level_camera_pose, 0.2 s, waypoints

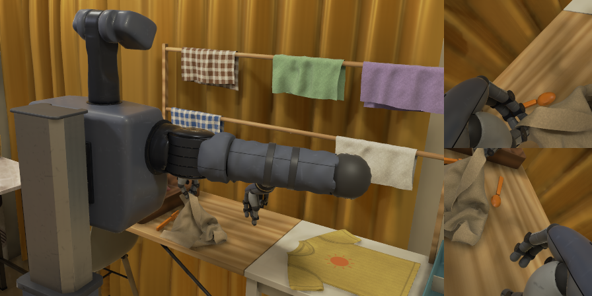R 111 568 1213, 0 100 1, -21 -1 98, 37, tips 15 21 125, 24 73 126, 6 73 125, -10 40 66, -21 39 60. L -94 566 1366, 5 100 4, -72 6 -69, 0, tips 17 -42 122, 23 -57 125, 6 -56 124, -10 -43 56, -22 -42 51. Base. Camera 680, 1 28 96, 100 -4 0
R528642553500600501479499598037t500500500i500500500m500500500r500500500l500500500 L476642592505600504428506431000t500500500i500500500m500500500r500500500l500500500 B500500500

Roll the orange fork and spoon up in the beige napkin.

R528641554498600506476493597039t500498500i500501500m500502500 L479634589503600503429505430000t501487494i499508497m500507497l501501501
